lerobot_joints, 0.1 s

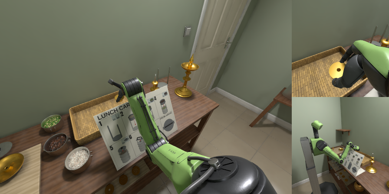R joints 34 7 113 -99 55, 622 -195 222, 39 38 -84, 70 -71 1, 30, tips 14 16 124, 15 77 125, 6 45 63, -10 43 56. Torso joints 696. Base. Head -33 40. Camera 122 -47 641, 64 -42 -64, -55 -84 0
{"j1.pos": 34.2, "j2.pos": 7.4, "j3.pos": 112.6, "j4.pos": -99.2, "j5.pos": 54.9, "grip.pos": 32, "thumb_x.pos": 14.5, "thumb_y.pos": 15.6, "thumb_z.pos": 124.2, "index_x.pos": 14.6, "index_y.pos": 76.9, "index_z.pos": 125.3, "middle_x.pos": 6.5, "middle_y.pos": 45.1, "middle_z.pos": 63.0, "ring_x.pos": -10.2, "ring_y.pos": 43.5, "ring_z.pos": 55.6, "t1.pos": 696.3, "forward.pos": 0.0, "left.pos": 0.0, "turn_left.pos": 0.0, "pan.pos": -33.1, "tilt.pos": 40.0}

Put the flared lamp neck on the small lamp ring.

{"j1.pos": 34.9, "j2.pos": 8.6, "j3.pos": 112.3, "j4.pos": -99.8, "j5.pos": 56.0, "grip.pos": 16, "thumb_x.pos": 16.2, "thumb_y.pos": 36.2, "thumb_z.pos": 120.2, "index_x.pos": 17.2, "index_y.pos": 56.5, "index_z.pos": 120.4, "middle_x.pos": 6.5, "middle_y.pos": 45.2, "middle_z.pos": 63.0, "ring_x.pos": -10.2, "ring_y.pos": 43.5, "ring_z.pos": 55.6, "t1.pos": 696.4, "forward.pos": 0.0, "left.pos": 0.0, "turn_left.pos": 0.0, "pan.pos": -33.0, "tilt.pos": 40.1}
